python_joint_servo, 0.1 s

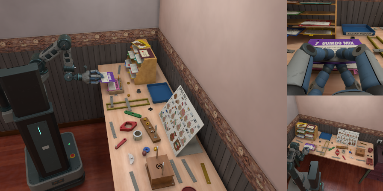R joints 39 63 49 142 26 -92 160, 63 -547 117, -20 -97 -17, -68 26 -69, 6, tips 0 -16 155, 16 0 156, 0 10 157, -10 0 156. Torso joints 586. Base. Camera -1553 -171 1184, 72 -34 -61, -42 -91 1
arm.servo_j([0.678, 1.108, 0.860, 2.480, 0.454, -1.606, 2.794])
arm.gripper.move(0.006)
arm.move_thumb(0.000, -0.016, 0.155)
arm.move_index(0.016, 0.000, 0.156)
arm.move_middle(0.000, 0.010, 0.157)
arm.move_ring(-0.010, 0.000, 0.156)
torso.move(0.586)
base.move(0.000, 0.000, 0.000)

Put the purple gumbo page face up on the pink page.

arm.servo_j([0.680, 1.103, 0.855, 2.483, 0.456, -1.597, 2.793])
arm.gripper.move(0.001)
arm.move_thumb(0.000, 0.008, 0.139)
arm.move_index(-0.023, 0.000, 0.126)
arm.move_middle(0.000, -0.031, 0.122)
arm.move_ring(0.029, 0.000, 0.124)
base.move(0.000, 0.000, 0.001)
